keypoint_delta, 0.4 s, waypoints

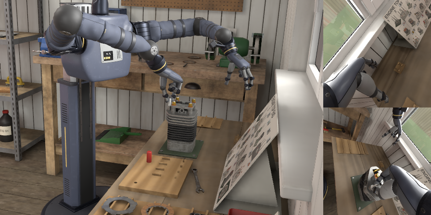R 47 421 1505, 0 100 0, 88 0 48, 0, tips 15 37 124, 16 57 125, 7 45 63, -10 42 56, -22 42 51. L 341 400 1698, -1 100 0, -74 -1 68, 94, tips 15 8 124, 24 -101 125, 6 -101 125, -10 -41 66, -21 -39 60. Base. Camera 608, 1 29 96, 100 -4 0

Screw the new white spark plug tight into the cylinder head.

R500500500497500508502501490t502513496i503487495m500500500r499502499l501499500 L500500500500501500500501500t500500500i500500500m500501500l500500500 B500500500
